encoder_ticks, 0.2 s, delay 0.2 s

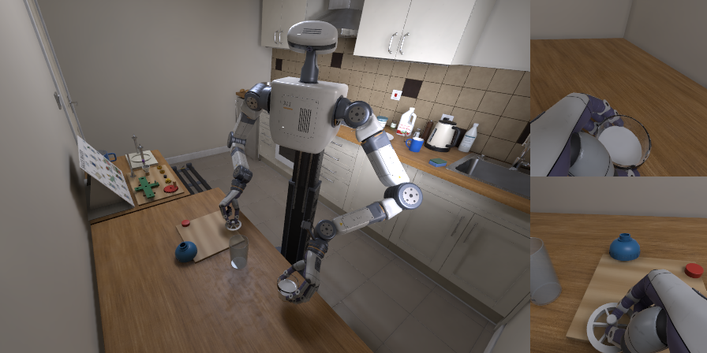R joints -18 33 -33 121 -21 -47 103, 393 -136 917, 32 52 -79, 85 -52 0, 1, tips 15 35 124, 16 59 125, 6 44 67, -10 40 60, -21 40 53. L joints 16 45 -52 100 -18 -42 139, 568 210 935, 53 -55 -65, -72 -69 -1, 55, tips 15 -11 125, 21 -81 125, 4 -81 125, -12 -77 122, -28 -78 109. Torso joints 881. Camera 1038 363 1620, -76 -41 -50, -50 86 5
1840,2427,1676,3423,1806,1510,3217,1,15,35,124,16,59,125,6,44,67,-10,40,60,-21,40,53,2235,2560,1452,3181,1840,1570,3630,55,15,-11,125,21,-81,125,4,-81,125,-12,-77,122,-28,-78,109,881

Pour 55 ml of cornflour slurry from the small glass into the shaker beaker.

1843,2518,1674,3453,1883,1561,3195,0,16,42,122,17,53,123,6,44,66,-10,41,59,-21,41,52,2336,2564,1355,3276,1933,1510,3462,40,16,-25,123,21,-73,125,4,-77,124,-12,-76,122,-28,-77,109,882
